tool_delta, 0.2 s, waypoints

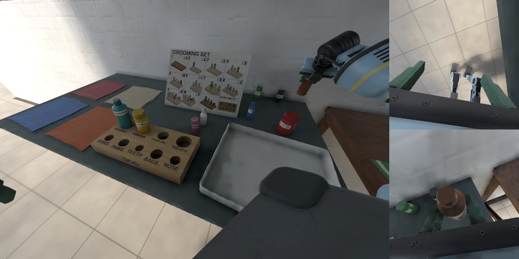R 533 227 611, 37 71 60, 85 -1 -52, 41. L -363 223 55, 0 100 0, 81 0 58, 110. Base. Head -35 41. Camera 403, 0 66 75, 100 0 0

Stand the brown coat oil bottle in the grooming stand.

R472482468502499498496 L500500500 B500500500 E501500
